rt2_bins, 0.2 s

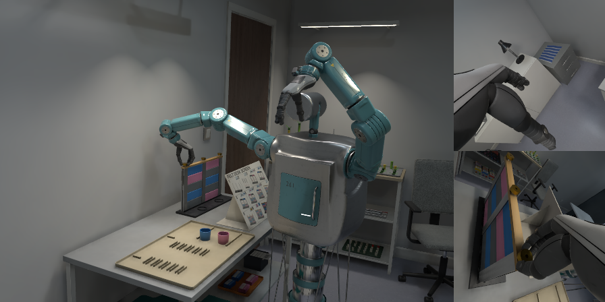R 155 -713 281, 0 1 -100, -92 38 1, 20, tips 15 29 124, 22 63 125, 5 64 126. L 478 183 624, 0 0 -100, -100 0 0, 96, tips 15 12 123, 21 -106 124, 4 -106 125. Base. Camera 1499 912 750, -70 -69 -18, -70 71 4

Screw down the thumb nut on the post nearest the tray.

0 128 127 128 126 127 133 206 128 118 130 129 133 129 128 132 129 128 128 128 128 128 128 0 128 128 128 128 128 128 128 128 128 128 128 128
